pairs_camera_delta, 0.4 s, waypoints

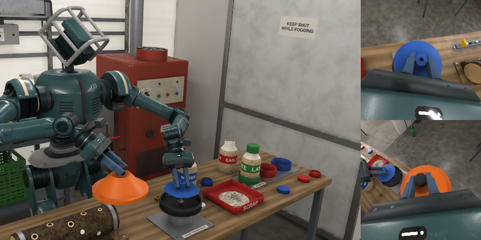R -178 146 1140, 76 64 10, -11 28 -95, 28. L 7 238 1394, 16 87 -47, -96 2 -29, 28. Base. Camera 797, 6 -95 -30

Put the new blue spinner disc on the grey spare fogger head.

R: position x=+0 y=-1 z=+0 grip=-28 | L: position x=-1 y=+16 z=+5 grip=-28 | base forward=+0 left=+0 turn_left=+0.0
